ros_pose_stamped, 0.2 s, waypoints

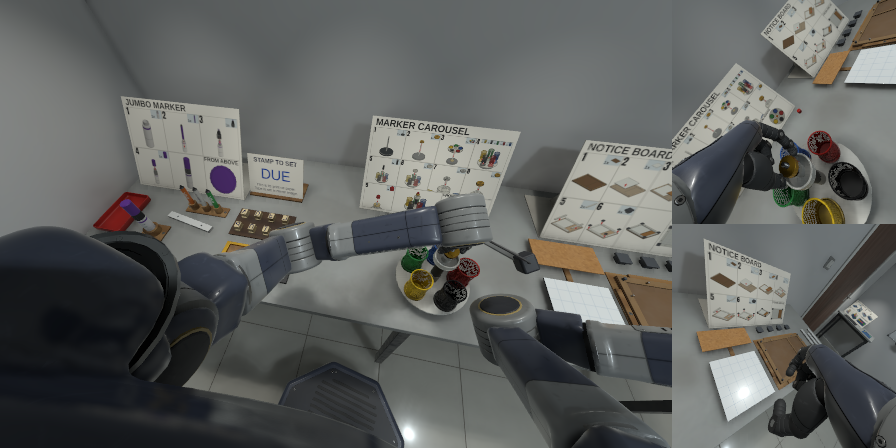R 421 -475 252, 14 2 -99, 74 -67 8, 22, tips 17 21 107, 17 72 108, 6 44 74, -10 40 66, -21 39 60. L 471 -107 189, 0 0 -100, -95 32 0, 7, tips -4 -31 124, 33 -61 125, 6 -45 69, -10 -42 62, -21 -41 56. Base. Camera 102 27 681, 55 23 -81, 39 -92 0
right_pose: {position: {x: 0.4207, y: -0.4746, z: 0.2520}, orientation: {x: 0.911, y: 0.406, z: 0.067, w: 0.017}}
right_gripper: {position: 0.0222}
right_thumb: {thumb_x: 0.0167, thumb_y: 0.0210, thumb_z: 0.1066}
right_index: {index_x: 0.0167, index_y: 0.0723, index_z: 0.1075}
right_middle: {middle_x: 0.0064, middle_y: 0.0439, middle_z: 0.0739}
right_ring: {ring_x: -0.0097, ring_y: 0.0403, ring_z: 0.0660}
right_little: {little_x: -0.0210, little_y: 0.0387, little_z: 0.0597}
left_pose: {position: {x: 0.4713, y: -0.1066, z: 0.1893}, orientation: {x: -0.582, y: 0.814, z: 0.000, w: 0.002}}
left_gripper: {position: 0.0070}
left_thumb: {thumb_x: -0.0036, thumb_y: -0.0312, thumb_z: 0.1245}
left_index: {index_x: 0.0325, index_y: -0.0614, index_z: 0.1252}
left_middle: {middle_x: 0.0063, middle_y: -0.0450, middle_z: 0.0695}
left_ring: {ring_x: -0.0103, ring_y: -0.0416, ring_z: 0.0622}
left_little: {little_x: -0.0215, little_y: -0.0406, little_z: 0.0561}
base: {forward: 0.0000, left: 0.0000, turn_left: 0.000}

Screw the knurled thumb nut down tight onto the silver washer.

right_pose: {position: {x: 0.4206, y: -0.4746, z: 0.2522}, orientation: {x: 0.911, y: 0.406, z: 0.067, w: 0.017}}
right_gripper: {position: 0.0218}
right_thumb: {thumb_x: 0.0159, thumb_y: 0.0209, thumb_z: 0.1066}
right_index: {index_x: 0.0163, index_y: 0.0718, index_z: 0.1077}
right_middle: {middle_x: 0.0064, middle_y: 0.0439, middle_z: 0.0740}
right_ring: {ring_x: -0.0098, ring_y: 0.0404, ring_z: 0.0655}
right_little: {little_x: -0.0208, little_y: 0.0386, little_z: 0.0597}
left_pose: {position: {x: 0.4711, y: -0.1068, z: 0.1893}, orientation: {x: -0.581, y: 0.814, z: -0.001, w: 0.002}}
left_gripper: {position: 0.0171}
left_thumb: {thumb_x: 0.0064, thumb_y: -0.0232, thumb_z: 0.1245}
left_index: {index_x: 0.0225, index_y: -0.0694, index_z: 0.1252}
left_middle: {middle_x: 0.0063, middle_y: -0.0451, middle_z: 0.0688}
left_ring: {ring_x: -0.0103, ring_y: -0.0416, ring_z: 0.0623}
left_little: {little_x: -0.0211, little_y: -0.0406, little_z: 0.0561}
base: {forward: 0.0000, left: 0.0002, turn_left: 0.000}
